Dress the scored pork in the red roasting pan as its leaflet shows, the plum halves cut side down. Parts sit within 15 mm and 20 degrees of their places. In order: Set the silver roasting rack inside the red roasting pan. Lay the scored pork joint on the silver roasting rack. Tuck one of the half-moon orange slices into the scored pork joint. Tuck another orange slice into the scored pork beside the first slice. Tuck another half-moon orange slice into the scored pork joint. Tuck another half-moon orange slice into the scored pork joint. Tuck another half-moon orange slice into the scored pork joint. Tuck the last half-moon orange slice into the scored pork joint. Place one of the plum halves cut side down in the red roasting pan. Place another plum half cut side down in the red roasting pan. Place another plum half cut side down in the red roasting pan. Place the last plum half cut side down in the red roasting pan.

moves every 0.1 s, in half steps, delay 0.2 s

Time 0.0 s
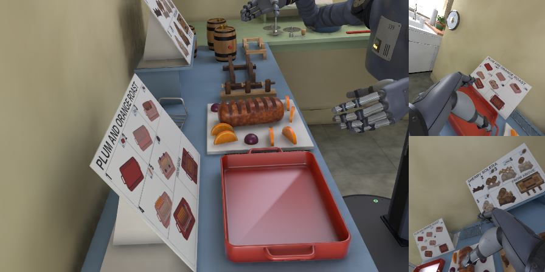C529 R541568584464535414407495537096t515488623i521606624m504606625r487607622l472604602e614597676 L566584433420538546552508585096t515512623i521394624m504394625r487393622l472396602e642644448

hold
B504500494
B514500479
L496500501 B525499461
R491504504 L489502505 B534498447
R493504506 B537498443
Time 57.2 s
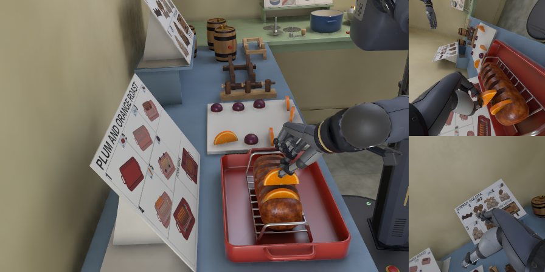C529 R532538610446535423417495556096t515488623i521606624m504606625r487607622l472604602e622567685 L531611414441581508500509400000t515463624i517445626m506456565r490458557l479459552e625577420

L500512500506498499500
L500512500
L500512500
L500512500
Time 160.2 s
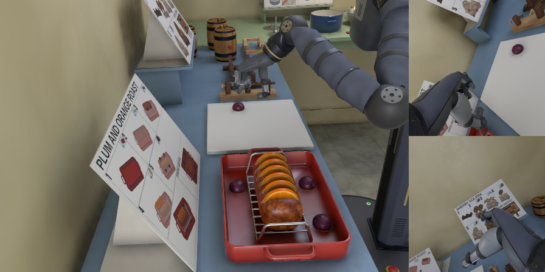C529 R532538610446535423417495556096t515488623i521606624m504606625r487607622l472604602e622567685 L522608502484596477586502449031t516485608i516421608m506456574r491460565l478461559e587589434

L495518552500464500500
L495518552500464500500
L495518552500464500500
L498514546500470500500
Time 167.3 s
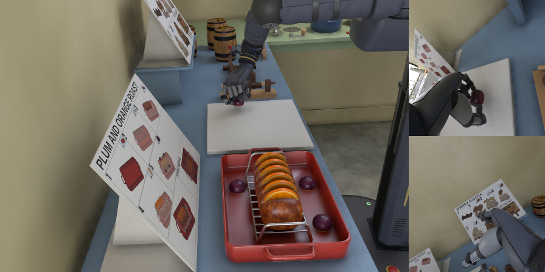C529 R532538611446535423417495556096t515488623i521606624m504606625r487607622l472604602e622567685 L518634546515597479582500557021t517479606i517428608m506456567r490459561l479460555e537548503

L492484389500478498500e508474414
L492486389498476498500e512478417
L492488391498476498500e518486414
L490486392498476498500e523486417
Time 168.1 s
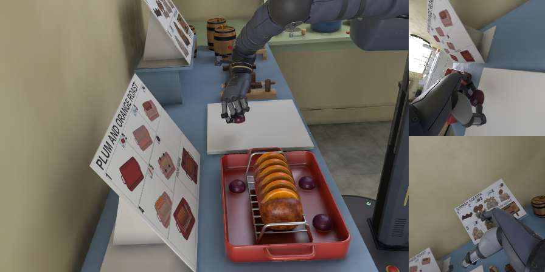C529 R532538610446535423417495556096t515488623i521606624m504606625r487607622l472604602e622567685 L515627500523596484560499580021t517479607i517429608m506456567r490459560l479460554e542539466

L492488389498476498500e539494436
L492488391498478498500e542492439
L490488392498478498500e543496443
L492488391498476498500e548514440
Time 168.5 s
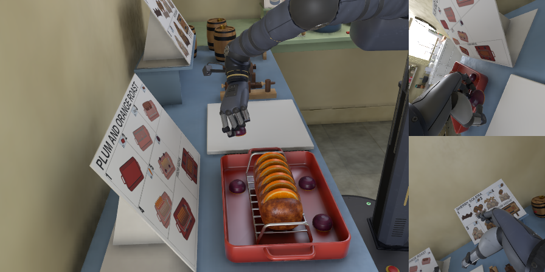C529 R532538610446535423417495556096t515488623i521606624m504606625r487607622l472604602e622567685 L513624476527596488544499590021t517479607i517429607m506456567r490458560l478460554e550537450

L492488389498476498500e544514449
L492490389498476498500
L492488389498476500500
L492488391498476498500
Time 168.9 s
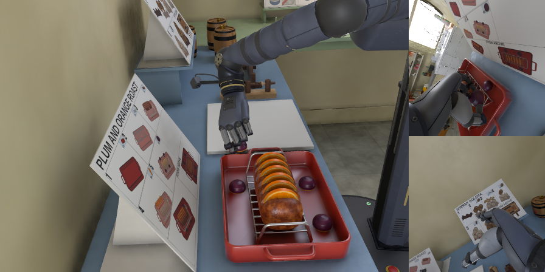C529 R532538610446535423417495556096t515488623i521606624m504606625r487607622l472604602e622567685 L512622453530595492528499596021t517479607i517429607m506456567r490458560l478460554e560539438

L492494391498478498500
L492502391498478498500
L492512391498480500500
L492532399498486500500
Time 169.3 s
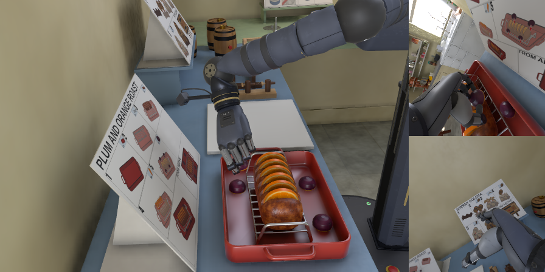C529 R532538610446535423417495556096t515488623i521606624m504606625r487607622l472604602e622567685 L510620429532595497511500599021t517479607i517429607m506456567r490458560l478460554e566540432

L493558413500492500500
L495572442500496500500
L498576472
L498564492
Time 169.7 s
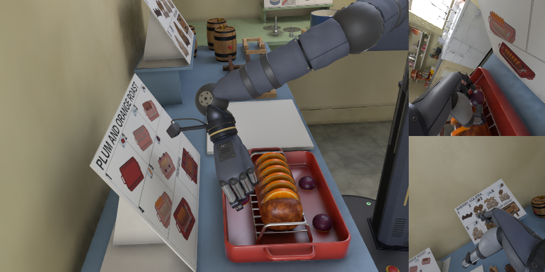C529 R532538610446535423417495556096t515488623i521606624m504606625r487607622l472604602e622567685 L509629409533594500501499600021t517479607i517429607m506456567r490458560l478460554e566545432

L498542500
L498524502
L500518502
L500514500
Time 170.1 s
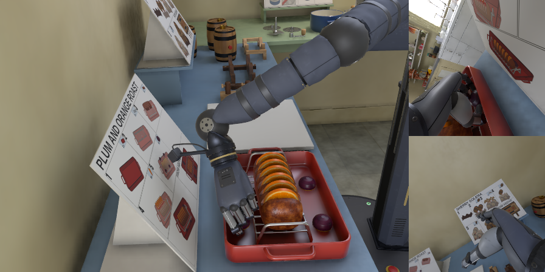C529 R532538610446535423417495556096t515488623i521606624m504606625r487607622l472604602e622567685 L508641407533594500501500600021t517479607i517429607m506456567r490458560l478460554e562553436

L500506500
hold
hold
hold
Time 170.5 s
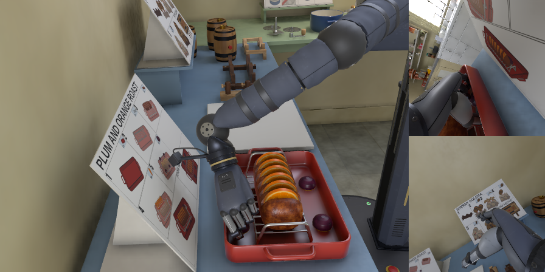C529 R532538610446535423417495556096t515488623i521606624m504606625r487607622l472604602e622567685 L508643407533594500501500600021t517479607i517429607m506456567r490458560l478460554e562554437

hold
Lt500499499i500501500
Lt501500500i500501500
Lt500502500i500498500
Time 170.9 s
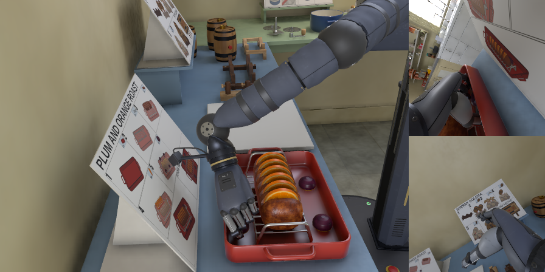C529 R532538610446535423417495556096t515488623i521606624m504606625r487607622l472604602e622567685 L508643407533594500501500600021t517479607i517429607m506456567r490458560l478460554e562554437

Lt499503500i500497500
Lt499505500i500495500
Li499494500m500500503r500500502l500500502
Lm500500505r500502503l501502503
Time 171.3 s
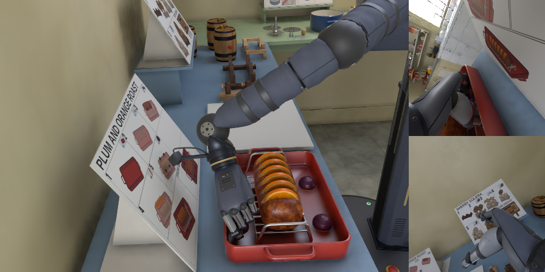C529 R532538610446535423417495556096t515488623i521606624m504606625r487607622l472604602e622567685 L508643407533594500501500600025t517481607i517427608m506456567r490458560l478460554e562554437

Lt499501500m500500506r500502504l501502503
L500494500r500501503l501501503
L500482500
L503466495m500500501r500500502
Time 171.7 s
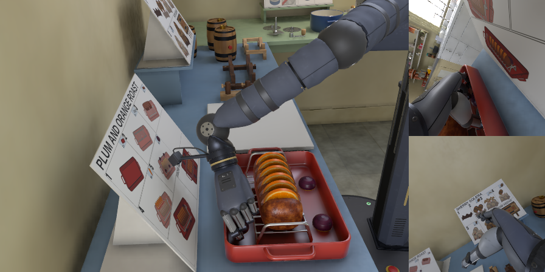C529 R532538610446535423417495556096t515488623i521606624m504606625r487607622l472604602e622567685 L508643407533594500501500600030t516485607i516422607m506457573r490460563l479462557e562554437

L511450487m500500501r500500502l500500501
L521438473500496500500e530460471
L531430456500494500500e539460465
L537426445500492500500
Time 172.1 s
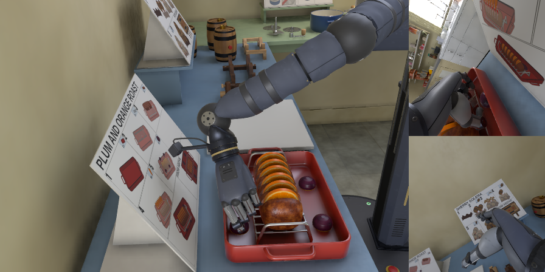C529 R532538610446535423417495556096t515488623i521606624m504606625r487607622l472604602e622567685 L510633404533595500500500600030t516485607i516422607m506457574r490460566l479461559e566548432

L540428440500492500500
L542430439500492500500
L542430439500492498500
L540434442500492498500
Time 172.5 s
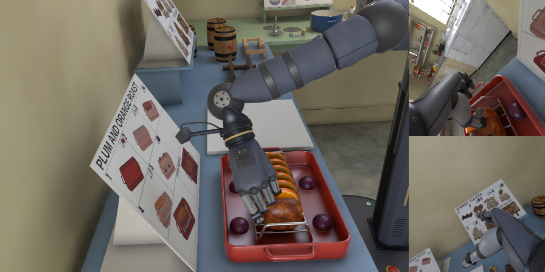C529 R532538610446535423417495556096t515488623i521606624m504606625r487607622l472604602e622567685 L519617392532595502494500600030t516485607i516422607m506456574r490460566l479461559e578542424

L535440447500494500500
L529452457500496500500
L520466469
L511480483
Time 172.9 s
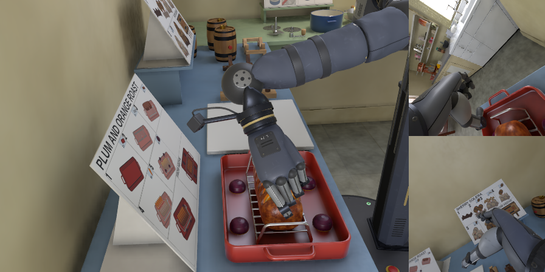C529 R532538610446535423417495556096t515488623i521606624m504606625r487607622l472604602e622567685 L526605381532595504490500599030t516485607i516422607m506456574r490460566l479461559e585541420

hold
hold
L500500500
hold
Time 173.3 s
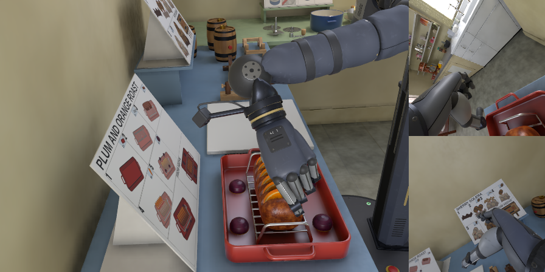C529 R532538610446535423417495556096t515488623i521606624m504606625r487607622l472604602e622567685 L528602378533594504489500599030t516485607i516422607m506456574r490460566l479461559e588541419

hold
hold
hold
hold
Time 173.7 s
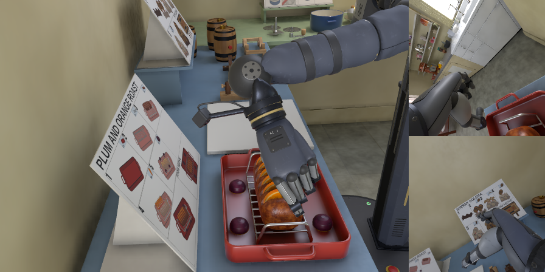C529 R532538610446535423417495556096t515488623i521606624m504606625r487607622l472604602e622567685 L528602378533594504490500599030t516485607i516422607m506456574r490460566l479461559e588541419

hold
hold
hold
hold
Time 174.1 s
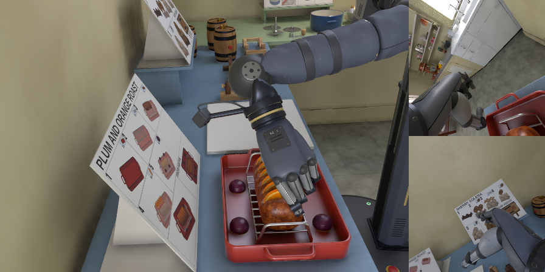C529 R532538610446535423417495556096t515488623i521606624m504606625r487607622l472604602e622567685 L528602378533594503489500599030t516485607i516422607m506456574r490460566l479461559e588541419

done
